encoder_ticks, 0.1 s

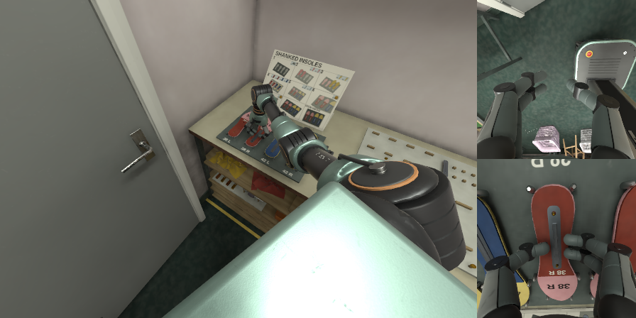R joints 44 28 44 20 -91 -38, 585 -503 867, 1 0 -100, 95 31 1, 19, tips 0 -18 129, 12 18 131, -12 18 131. L joints -38 9 128 0 -92 89, 207 290 774, -3 13 -99, -11 -99 -12, 30, tips 0 24 145, 12 -23 147, -12 -23 147. Torso joints 758. Base. Head -36 52. Camera 113 -45 1512, 50 -36 -79, -59 -81 0
2545,2364,2553,2273,1011,1619,19,0,-18,129,12,18,131,-12,18,131,1614,2150,3503,2048,1006,3064,30,0,24,145,12,-23,147,-12,-23,147,758,0,0,2048,1638,2640

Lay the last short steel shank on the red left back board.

2540,2370,2582,2279,988,1625,20,0,-18,129,12,18,131,-12,18,131,1613,2150,3503,2048,1007,3064,30,0,24,145,12,-23,146,-12,-23,146,758,0,0,2048,1638,2640
